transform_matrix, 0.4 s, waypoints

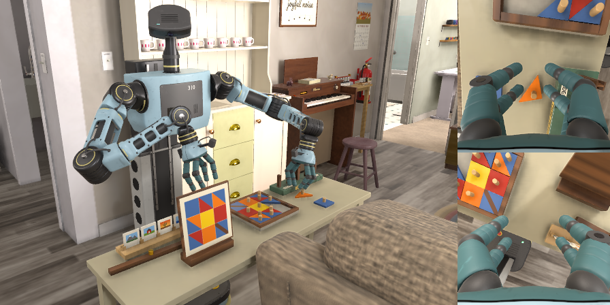R 407 -135 934, 33 14 -93, 38 -93 0, 69, tips 19 -43 131, 19 43 131, -19 43 131, -19 -43 131. L 496 243 843, 3 -34 -94, -100 -10 0, 30, tips 19 23 131, 19 -23 131, -19 -23 131, -19 23 131. Base. Camera 1298 -841 1407, -70 64 -31, 68 74 0
right matrix: 0.863 0.378 0.335 0.407 0.352 -0.926 0.138 -0.135 0.362 -0.001 -0.932 0.934; gripper: 0.069; thumb: 0.019 -0.043 0.131; index: 0.019 0.043 0.131; middle: -0.019 0.043 0.131; ring: -0.019 -0.043 0.131
left matrix: 0.089 -0.995 0.034 0.496 -0.935 -0.095 -0.341 0.243 0.342 -0.001 -0.940 0.843; gripper: 0.030; thumb: 0.019 0.023 0.131; index: 0.019 -0.023 0.131; middle: -0.019 -0.023 0.131; ring: -0.019 0.023 0.131
base: 0.000 0.000 0.000

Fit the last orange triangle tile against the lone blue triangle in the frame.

right matrix: 0.863 0.378 0.335 0.407 0.352 -0.926 0.137 -0.136 0.362 0.000 -0.932 0.934
left matrix: 0.089 -0.996 0.030 0.493 -0.938 -0.094 -0.333 0.268 0.334 0.001 -0.942 0.832; index: 0.019 -0.024 0.131
